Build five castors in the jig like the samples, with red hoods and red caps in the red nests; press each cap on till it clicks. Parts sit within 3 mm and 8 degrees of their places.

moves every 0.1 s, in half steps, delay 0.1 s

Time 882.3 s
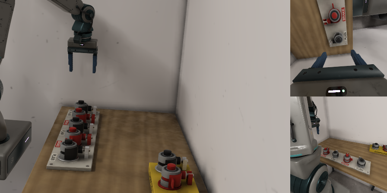C514 R451588683501599514400501502080e395501612

hold
hold
hold
hold
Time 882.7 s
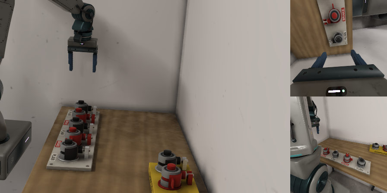C514 R451588683501599514400501502080e395501612

hold
hold
hold
hold
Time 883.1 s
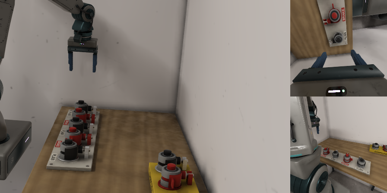C514 R451588683501599514400501502080e395501612

done
